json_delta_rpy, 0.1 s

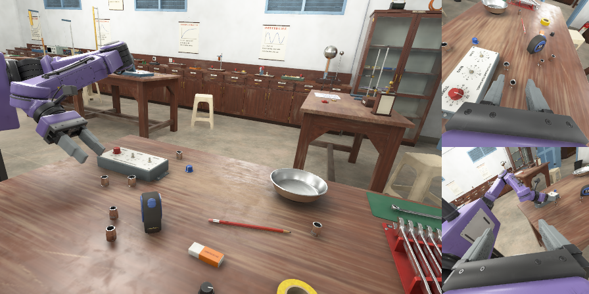R 377 -171 274, -18 95 -26, 96 12 -24, 94. L 536 243 85, 74 35 -58, 44 -90 2, 46. Base. Camera 1145 47 340, -62 70 -36, 72 69 8

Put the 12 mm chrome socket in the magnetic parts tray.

{"left": {"position": {"x": 0.4, "y": -0.8, "z": -0.2}, "rotation": {"roll": 0.1, "pitch": 0.1, "yaw": -0.1}}}
